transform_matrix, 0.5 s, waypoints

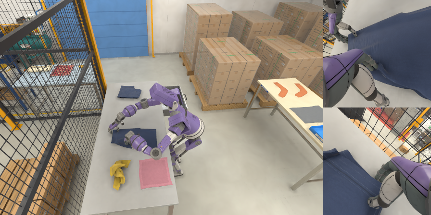R 719 -34 818, 0 0 -100, 96 27 0, 50, tips 15 14 124, 21 79 125, 4 80 125, -13 80 122. L 531 175 845, -9 25 -96, -49 83 26, 81, tips 15 1 125, 21 -94 125, 4 -95 125, -13 -95 122. Base. Camera 313 1176 2262, -7 -73 -68, -100 8 1
right matrix: -0.274 0.962 -0.004 0.719 0.962 0.274 0.002 -0.034 0.003 -0.003 -1.000 0.818; gripper: 0.050; thumb: 0.015 0.014 0.124; index: 0.021 0.079 0.125; middle: 0.004 0.080 0.125; ring: -0.013 0.080 0.122
left matrix: -0.867 -0.491 -0.088 0.531 -0.496 0.832 0.249 0.175 -0.049 0.259 -0.965 0.845; gripper: 0.081; thumb: 0.015 0.001 0.125; index: 0.021 -0.094 0.125; middle: 0.004 -0.095 0.125; ring: -0.013 -0.095 0.122
base: 0.000 0.000 0.000

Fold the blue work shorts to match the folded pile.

right matrix: -0.274 0.962 -0.003 0.719 0.962 0.274 0.003 -0.034 0.003 -0.002 -1.000 0.818; thumb: 0.015 0.015 0.125; index: 0.021 0.080 0.125; middle: 0.004 0.079 0.125
left matrix: -0.744 -0.659 -0.107 0.574 -0.667 0.729 0.152 0.164 -0.022 0.185 -0.983 0.887; gripper: 0.061; thumb: 0.015 -0.009 0.125; index: 0.021 -0.087 0.125; middle: 0.004 -0.088 0.125; ring: -0.013 -0.088 0.122
